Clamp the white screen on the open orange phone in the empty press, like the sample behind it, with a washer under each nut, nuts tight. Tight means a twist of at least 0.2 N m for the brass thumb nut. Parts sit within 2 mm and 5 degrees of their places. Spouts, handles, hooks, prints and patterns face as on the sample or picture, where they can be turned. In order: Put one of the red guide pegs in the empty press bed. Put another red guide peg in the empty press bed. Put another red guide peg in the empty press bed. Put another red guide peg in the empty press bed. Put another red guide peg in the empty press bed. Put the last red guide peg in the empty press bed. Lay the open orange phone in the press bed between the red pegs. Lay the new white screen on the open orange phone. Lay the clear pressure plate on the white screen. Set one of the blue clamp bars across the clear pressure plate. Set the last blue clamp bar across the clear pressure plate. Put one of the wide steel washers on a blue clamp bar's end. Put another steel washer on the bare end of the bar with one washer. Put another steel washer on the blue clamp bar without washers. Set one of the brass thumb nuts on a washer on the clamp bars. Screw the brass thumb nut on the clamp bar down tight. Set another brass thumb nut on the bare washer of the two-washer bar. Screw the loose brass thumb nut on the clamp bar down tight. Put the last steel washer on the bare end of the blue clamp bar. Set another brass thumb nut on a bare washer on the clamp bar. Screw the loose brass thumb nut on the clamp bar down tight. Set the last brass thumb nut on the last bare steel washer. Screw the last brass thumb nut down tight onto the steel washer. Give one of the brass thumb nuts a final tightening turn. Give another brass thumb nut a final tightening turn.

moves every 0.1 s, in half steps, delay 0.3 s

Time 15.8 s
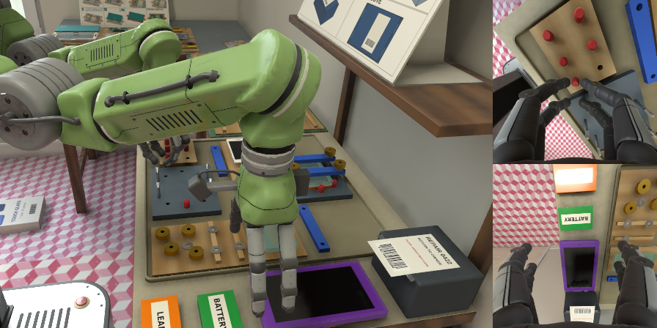C531 R507601352500600500479500598126t518426647i518574647m482574647r482426647e435557373 L458622452500600500595500469010t518514645i518487645m482488645r482513645e387577477

Li500520490m500516492
Lt500485493i500521490m500516492r500485492
hold
hold
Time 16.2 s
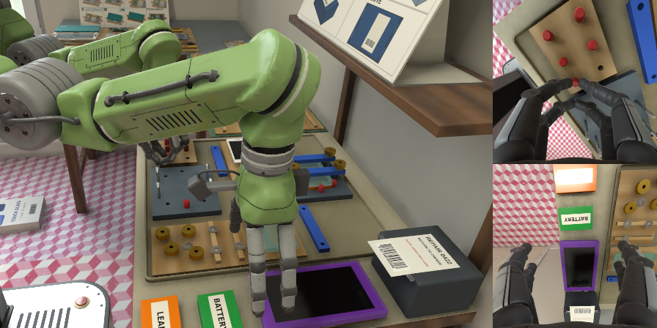C531 R507601352500600500479500598126t518426647i518574647m482574647r482426647e435557373 L458622452500600500595500469006t518512645i518490644m482495643r482506643e387578477

L498484500
L498466500500498498500
L499444490500494500500
L502432474500490500500
L510444441500482500500
L516470411500472500500
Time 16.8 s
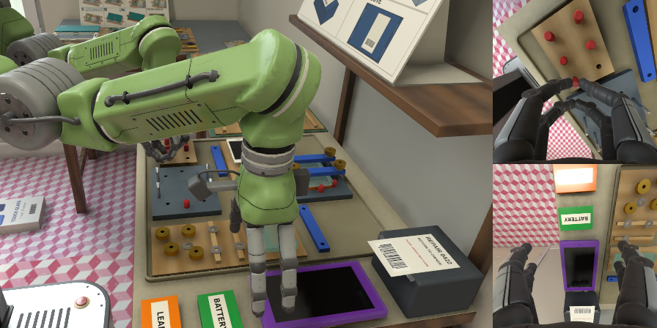C531 R507601353500600500479500598126t518426647i518574647m482574647r482426647e435557373 L458619452501600500595500469006t518512645i518490644m482495643r482506643e387576477

L521488392500464500500
L522494386498460500500
L521502388498462500500
L520512394498464500500
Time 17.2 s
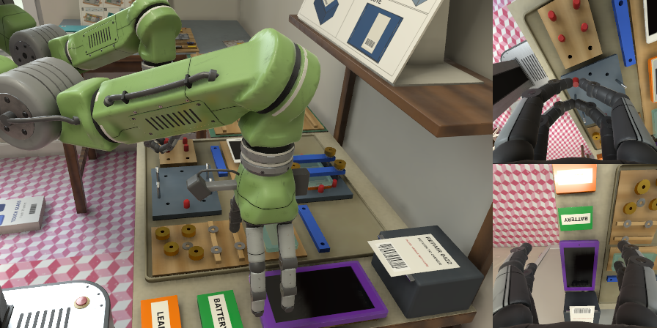C531 R507601353501600500479500598126t518426647i518574647m482574647r482426647e435557373 L460609441500600501598500481006t518512645i518490644m482495643r482506643e393570471

L513536417498472500500
L507556446498480498500i500519491
L503554476
L501536494
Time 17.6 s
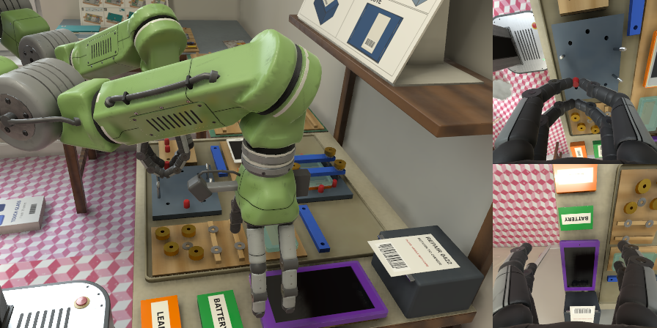C531 R507601352501600500479500598126t518426647i518574647m482574647r482426647e435557373 L465609418500600501600500508006t518512645i518490644m482495643r482506643e404569458

L498516502496500499500
hold
Le495480505
hold
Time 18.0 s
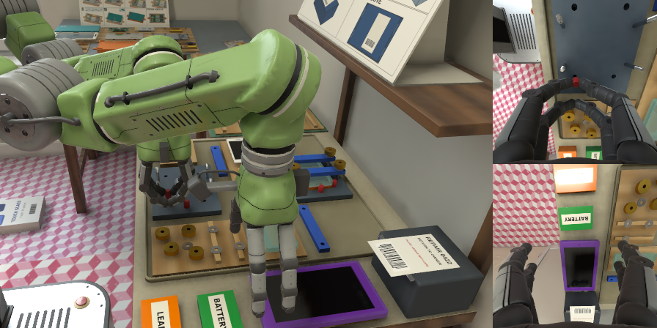C531 R507601352501600500479500598126t518426647i518574647m482574647r482426647e435557373 L467619410500600501599500517006t518512645i518490644m482495643r482506643e406573454

hold
hold
L497500504
L495502503
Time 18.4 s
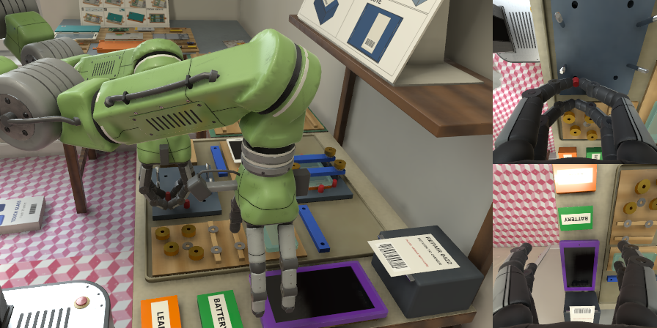C531 R507601352500600500479500598126t518426647i518574647m482574647r482426647e435557373 L467620410500600500599500517006t518512645i518490644m482495643r482506643e405572455

L496502501
L496502501
L498506502
L498512502
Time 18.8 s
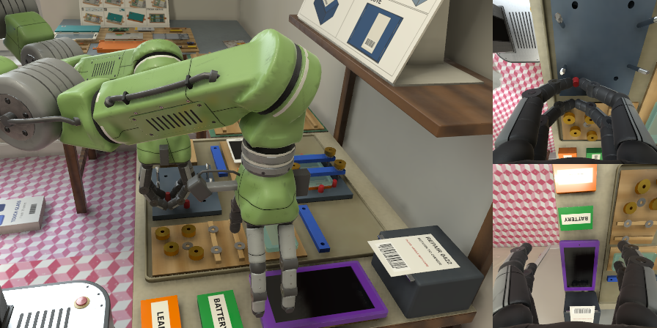C531 R507601352500600500479500598126t518426647i518574647m482574647r482426647e435557373 L467620411500600500599500517006t518512645i518490644m482495643r482506643e405572455

L498514502
L495514503
L495512503
L495508503
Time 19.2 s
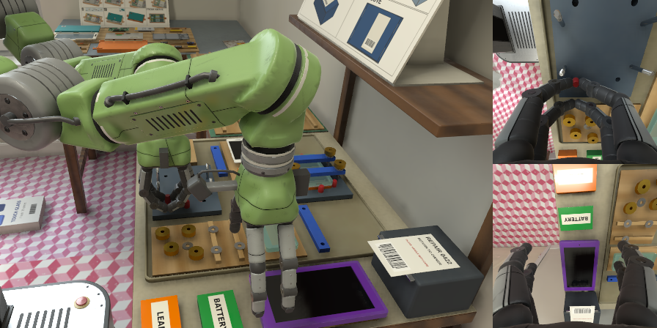C531 R507601352501600500479500598126t518426647i518574647m482574647r482426647e435557373 L466622410500600500599500517006t518512645i518490644m482495643r482506643e405573455

L495508503
Li500518493
hold
hold
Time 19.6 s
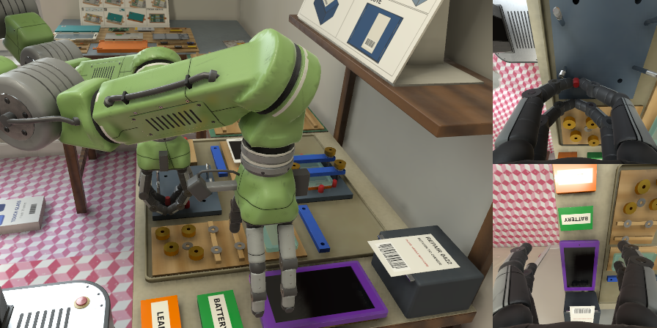C531 R507601352501600500479500598126t518426647i518574647m482574647r482426647e435557373 L466623410500600500599500517005t518512645i518490644m482495643r482506643e404574455

L495504505t500492497i500510497m500508497r500492497
L495500505t500501500i500501500m500501500r500499500
L495498503i500499500m500499500r500501500
L495496503t500501500i500499500m500499500r500501500
Lt500501499i500498499m500498499r500502499
Lt500502499i500498499
L498496502m500498500r500502500
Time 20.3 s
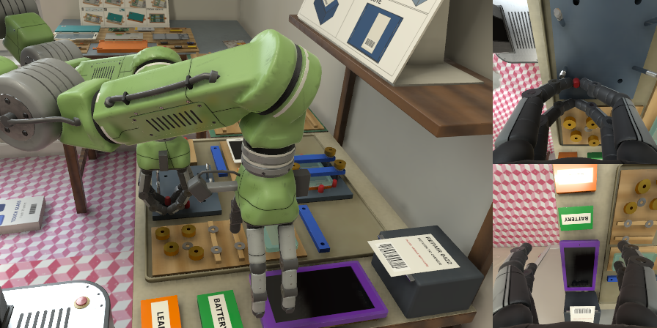C531 R507601352500600500479500598126t518426647i518574647m482574647r482426647e435557373 L466623411500600500599500517009t518514646i518489645m482494644r482507644e404574455

Lt500501500
Li500498501m500495501r500503501
Lt500501501i500497502m500493502r500506502
L498490502i500496502m500493502r500507502
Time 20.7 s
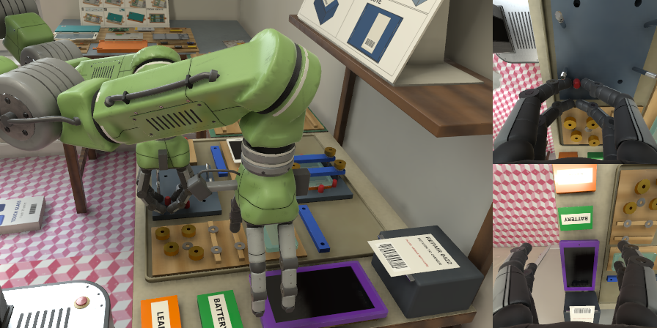C531 R507601353500600500479500598126t518426647i518574647m482574647r482426647e435557373 L466623411500600500599500517013t518516645i518487644m482492643r482509643e404574456

L498478502t500501501m500494502r500506502
L497458506i500497501
L498438516m500497501r500502501
L500444542
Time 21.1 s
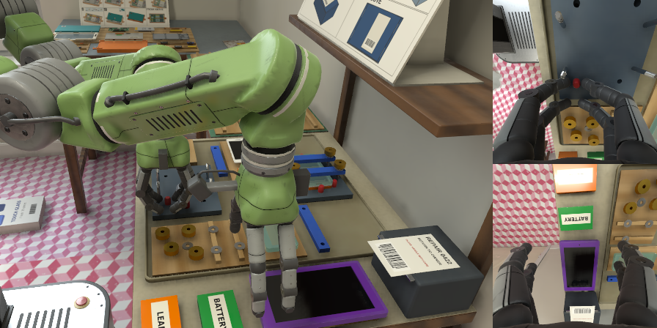C531 R507601352500600500479500598126t518426647i518574647m482574647r482426647e435557373 L466622411500600500599500517017t518517646i518485646m482486645r482514645e404573456

L502474577
L504502603
L507514614
L506518616
